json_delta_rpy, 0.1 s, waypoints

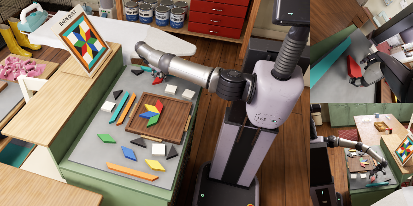R -229 -521 889, 0 0 -100, 16 99 0, 33, tips 12 8 104, 12 71 106, 5 37 62, -9 33 56. Base. Camera 870 -234 1846, -67 -19 -71, -27 96 0

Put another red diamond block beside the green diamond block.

{"arm": {"position": {"x": -0.1, "y": 0.1, "z": -13.2}, "rotation": {"roll": -0.1, "pitch": 0.0, "yaw": 0.0}, "thumb": {"thumb_x": 0.0, "thumb_y": -0.3, "thumb_z": 0.0}, "index": {"index_x": 0.0, "index_y": 0.2, "index_z": 0.0}, "middle": {"middle_x": 0.0, "middle_y": 0.0, "middle_z": 0.1}, "ring": {"ring_x": 0.0, "ring_y": 0.0, "ring_z": 0.1}}, "base": {"forward": -0.7, "left": -0.4, "turn_left": 0.0}}
